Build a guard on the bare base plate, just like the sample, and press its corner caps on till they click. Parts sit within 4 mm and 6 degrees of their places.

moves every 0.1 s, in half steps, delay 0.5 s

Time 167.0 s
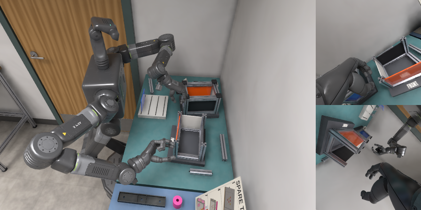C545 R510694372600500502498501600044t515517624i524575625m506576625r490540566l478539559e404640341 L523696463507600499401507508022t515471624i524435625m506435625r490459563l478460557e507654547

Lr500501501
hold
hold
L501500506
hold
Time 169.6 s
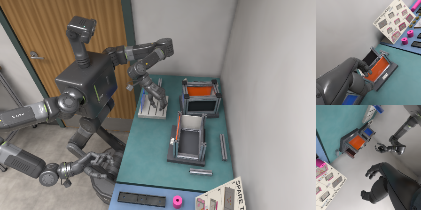C545 R444694351593500464536501593044t515517624i524575625m506576625r490540566l478539559e335640362 L495694440506600497411507545022t515472624i524435625m506435625r490460566l479461560e507654523

hold
L494502526500528500500t500503500i500497500m500497500
L483504551500556500500t500505500i500495500m500495500
L478506572500570502500
L473506578500572502500
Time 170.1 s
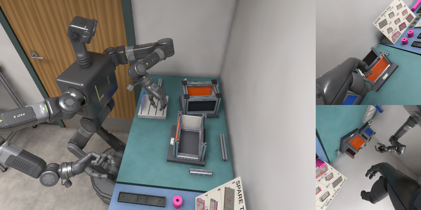C545 R444694352593500464536501593044t515517624i524575625m506576625r490540566l478539559e335640362 L494693440506600497411507545022t515472624i524435625m506435625r490460566l479461560e507654523

L473508576500572502500
L473508574502572500500
L474508570502572500500
L476508570500574502500
L476510568500574502500e445516581
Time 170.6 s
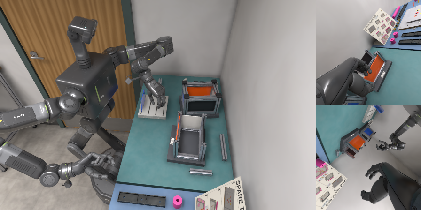C545 R444694352593500464536502593044t515517624i524575625m506576625r490540566l478539559e335640362 L490695452504600495438506578031t515476624i524430625m506430625r490460566l479461560e504660546

L478510568502572502500
L478510566502570502500
L478510566502572502500
L478512564502572502500
L478512564502574502500
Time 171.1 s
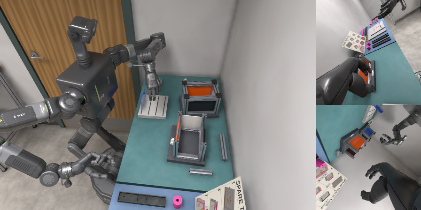C545 R444694352593500464536501593044t515517624i524575625m506576625r490540566l478539559e335640362 L483697468501600495490505599031t515476624i524430625m506430625r490460566l479461560e491667572

L476514564502572500500
L476516566502574500500
L478520566502572500500
L478524566502572500500e498508500
L478532562502572500500e500506500
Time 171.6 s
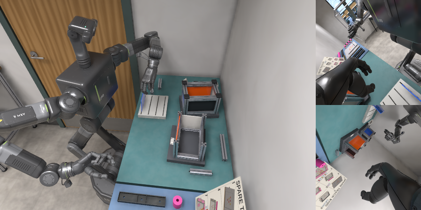C545 R444694352593500464536501593044t515517624i524575625m506576625r490540566l478539559e335640362 L477700485498600496550504586031t515476624i524430625m506430625r490460566l479461560e484670580

L479542556504572500500
L484560547504572500500
L489576535502564500500
L494578520502544500500
L499566508502524500500
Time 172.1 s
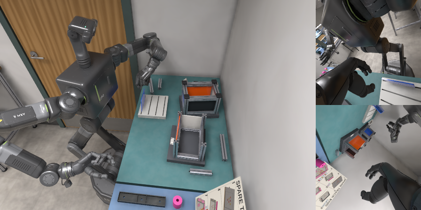C545 R444694352593500464536501593044t515517624i524575625m506576625r490540566l478539559e335640362 L470705501498600497591503540031t515476624i524430625m506430625r490460566l479461560e482673582

L502542502
hold
hold
hold
hold
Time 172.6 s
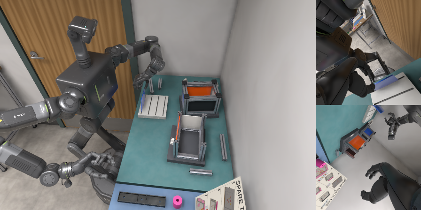C545 R444694352593500464536501593044t515517624i524575625m506576625r490540566l478539559e335640362 L467721510497600500600503491031t515476624i524430625m506430625r490460566l479461560e484680579

hold
L504498496
hold
hold
hold
L502520502500502500500t500496500i500503500m500504500
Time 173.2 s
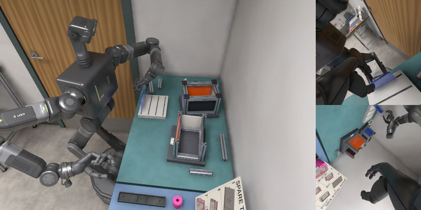C545 R444694352593500464536501593044t515517624i524575625m506576625r490540566l478539559e335640362 L467725510497600501599503488031t515476624i524430625m506430625r490460566l479461560e484681578

L504538502i500504500m500505500
L504548502t500496500m500505500
L504542500498500500500t500497500i500504500m500505500
L502532500t500497500i500504500m500505500
L502520500t500497500i500504500m500505500
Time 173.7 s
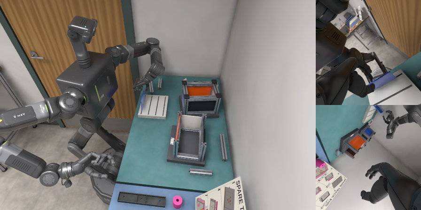C545 R444694352593500464536501593044t515517624i524575625m506576625r490540566l478539559e335640362 L467727510497600501599503488028t515475624i524431625m506432625r490460566l479461560e485681578

L502510500t500497500i500504500m500505500
Lt500497500i500504500m500505500
Lt500497500i500504500m500505500
Lt499497500i500504500m500505500
Lt499497500i500504500m500505500
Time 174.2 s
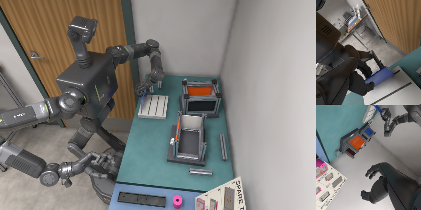C545 R444694352593500464536501593044t515517624i524575625m506576625r490540566l478539559e335640362 L467736510497600500599503488016t515470624i524437625m506440625r490460566l479461560e483685578

Lt500496500i500504500m500505499
Lt500496500i500504500
Lt500500501i500505500m500501499
Lt500499500
Lt501493498i499502499m500504498r500499499l500500499
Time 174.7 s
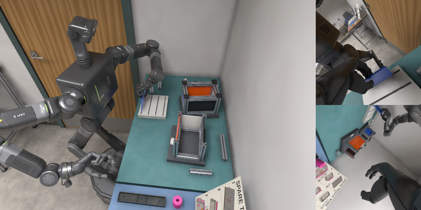C545 R444694352593500464536501593044t515517624i524575625m506576625r490540566l478539559e335640362 L467736510497600500599503488006t515466624i524443625m506446626r490460566l479461560e483685578

Lt502486495i498503498m500507497r500500497l501500497
Lt502482493i498505497m499508496
Lt502484494i498506497m499508496r500500497l501499497
L502498500t501484494i499507497m499509495r500500497l501499497
L502480500r500500497e504486500
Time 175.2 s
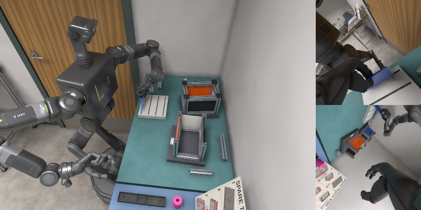C545 R444694352593500464536501593044t515517624i524575625m506576625r490540566l478539559e335640362 L467736510497600500599503488001t515464625i524448625m506448625r490460566l479461559e483685578

L502454500i499506498r500500497l500500498
L511430489500494500500m498509496r500500497l500500498
L521414472500486500500
L537416445500478500500r500499498l500499498
L551424420502470500500
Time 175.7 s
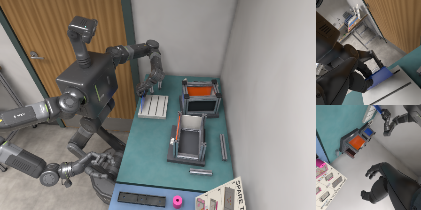C545 R444694352593500464536501593044t515517624i524575625m506576625r490540566l478539559e335640362 L467734510497600500599503487000t515462624i524448624m507448625r490460561l479460554e484684578

L561436403502464502500e554484430
L565442395500460502500r499499499l500499499e550480428
L565448397500460500500e544480430
L565452395498458500500e541478425
L565454395498456498500r500499499
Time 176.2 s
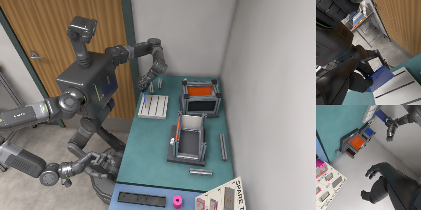C545 R444694352593500464536502593044t515517624i524575625m506576625r490540566l478539559e335640362 L475714497498600500600502505000t515462624i524448625m506449625r491459558l479459552e491679571

L568456394498454498500
L570458392500452498500
L570462392498452500500
L570464392498454500500
L570464392498454498500e513464421
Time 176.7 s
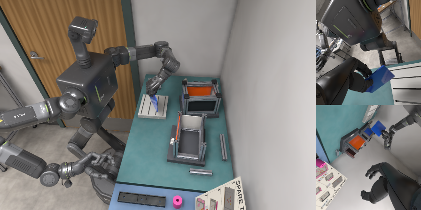C545 R444694352593500464536501593044t515517624i524575625m506576625r490540566l478539559e335640363 L491701470497600499591503541000t515462624i524448625m506449625r490458557l478458551e502674552

L570466392500454498500e507462418
L570470392498452498500e504464414
L570474392498454498500e498466411
L572478392498456498500e490468405
L570482392498458498500e483472396
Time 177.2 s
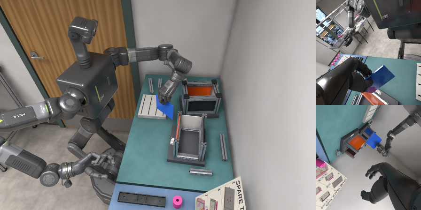C545 R444694351593500464536501593044t515517624i524575625m506576625r490540566l478539559e335640363 L506692445497600498571503571000t515462624i524447625m506449625r490458556l478458551e508667531

L570486394498460496500e474474385
L561498405500466496500e466476387
L551512422500472498500e461484398
L534526451498482498500e471494439
L520540480498490496500
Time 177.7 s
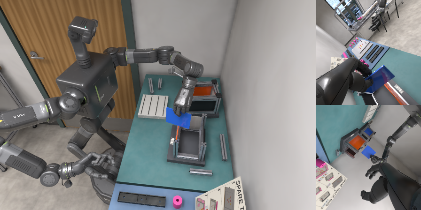C545 R444694351593500464536501593044t515517624i524575625m506576625r490540566l478539559e335640362 L525685414497600497535504594000t515462624i524447625m506449625r490458556l478458551e506658507

L510530501
L504514504500498498500
hold
hold
hold
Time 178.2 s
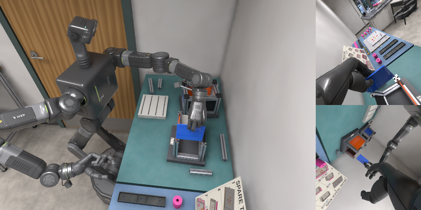C545 R444694351593500464536501593044t515517624i524575625m506576625r490540566l478539559e335640363 L534691399499600497518503598000t515462624i524447625m506449625r490458556l478458551e500656487

hold
L500498504
L497498506
L497498508t500485495i498506498m499509495r500499499
hold
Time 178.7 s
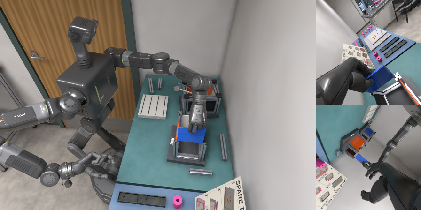C545 R444694351593500464536501593044t515517624i524575625m506576625r490540566l478539559e335640363 L535692399500600497517503598000t515462624i524447625m506449625r490458556l478458551e500657487

hold
hold
L498498502496510502500
L498498502494518503500
L500500504496514504500
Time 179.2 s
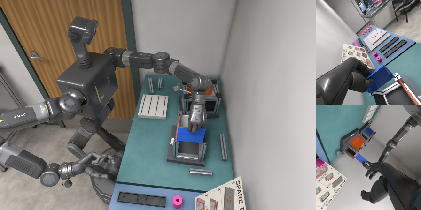C545 R444694352593500464536501593044t515517624i524575625m506576625r490540566l478539559e335640363 L534692400500600497517503598000t515462624i523447625m506449625r490457556l478458551e500657489

L500500502498506502500
L500498502
hold
hold
hold
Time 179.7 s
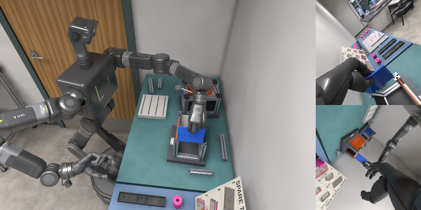C545 R444694351593500464536501593044t515517624i524575625m506576625r490540566l478539559e335640363 L534692400497600495525506597000t515462624i523447625m506449625r490457556l478458551e499658486

hold
L502500504
Lt499485494i499506497
L502502504
L500506502
L500508502
L500508502
L500508504
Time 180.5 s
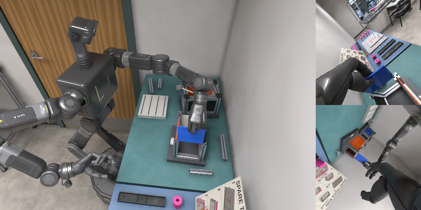C545 R444694351593500464536501593044t515517624i524575625m506576625r490540566l478539559e335640363 L534692400497600494526506596000t515462624i523447625m506449625r490457556l478458551e499658486

hold
hold
hold
hold
hold
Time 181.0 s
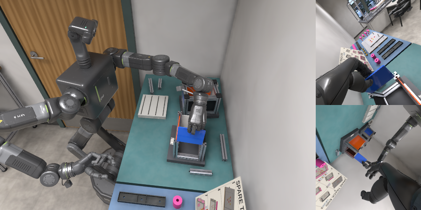C545 R444694351593500464536501593044t515517624i524575625m506576625r490540566l478539559e335640363 L534694400497600494526506596000t514462624i523447625m506449625r490457556l478458551e500659487

hold
L498496502
hold
L500498502
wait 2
L498516502
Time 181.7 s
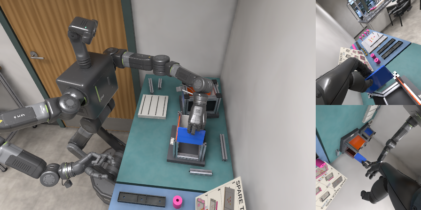C545 R444694351593500464536501593044t515517624i524575625m506576625r490540566l478539559e335640363 L534695400497600494526506596000t514462624i523447625m506449625r490457556l478458551e500660487

L498534502500498498500
L500554502
L500566504
L500576502e504534502
L500580502
L500572502
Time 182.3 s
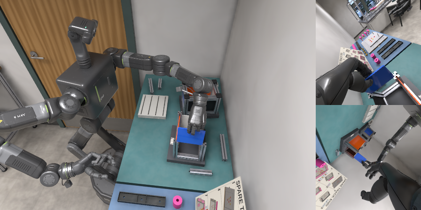C545 R444694351593500464536501593044t515517624i524575625m506576625r490540566l478539559e335640363 L534698400498600495526506597000t514462624i523447625m506449625r490457556l478458551e501661488

L500562504
L500544502
L500532502
L500520502
L500514502
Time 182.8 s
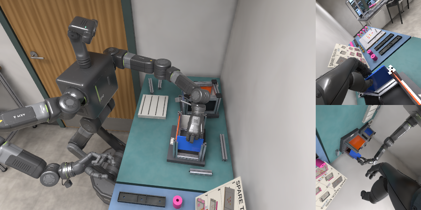C545 R444694351593500464536501593044t515517624i524575625m506576625r490540566l478539559e335640362 L534717400498600495525505597000t514462624i523447625m506449625r490457556l478458551e501671489

L500510502i499505498
L498508502
L500504502
hold
hold
